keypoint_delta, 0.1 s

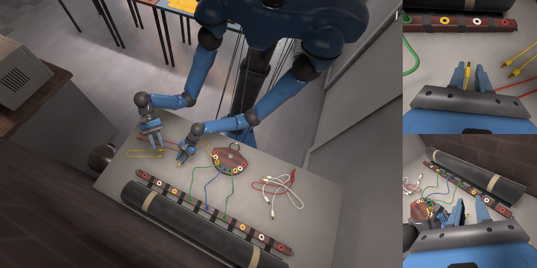R -216 809 327, 27 58 -77, -94 0 -33, 27. L -135 1024 321, -47 70 -53, -75 0 66, 27. Base. Camera 1080, -1 90 43, 100 1 0

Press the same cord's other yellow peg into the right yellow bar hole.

R500500500 L500501500500500500500500500 B500500500
